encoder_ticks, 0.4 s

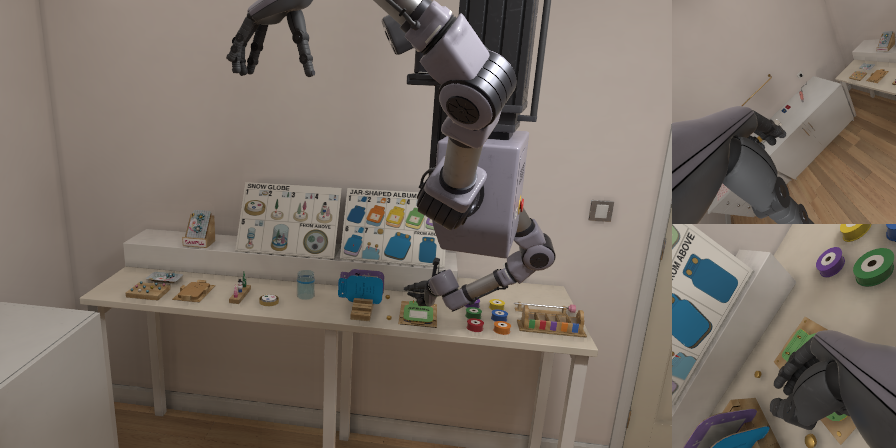R joints -39 21 93 -55 -40 -142, 278 -500 965, 93 -23 -28, -36 -72 -59, 12, tips 15 33 124, 22 60 125, 5 60 125, -11 40 66, -27 38 59. L joints 25 136 69 -43 93 166, 293 483 1753, 0 0 -100, -100 0 0, 96, tips 15 12 123, 26 -105 124, 5 -106 125, -16 -106 122, -40 -102 103. Torso joints 754. Base. Camera -166 1358 1783, 35 -89 -29, -93 -37 2
1609,2292,3102,1427,1588,433,12,15,33,124,22,60,125,5,60,125,-11,40,66,-27,38,59,2328,3593,2835,1559,3104,3932,96,15,12,123,26,-105,124,5,-106,125,-16,-106,122,-40,-102,103,754,0,0,2048

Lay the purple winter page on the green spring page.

1615,2349,3032,1287,1634,441,12,15,34,124,21,60,125,5,60,125,-11,40,65,-27,38,59,2328,3593,2835,1559,3104,3932,96,15,12,123,26,-105,124,5,-106,125,-16,-106,122,-40,-102,103,754,0,0,2048
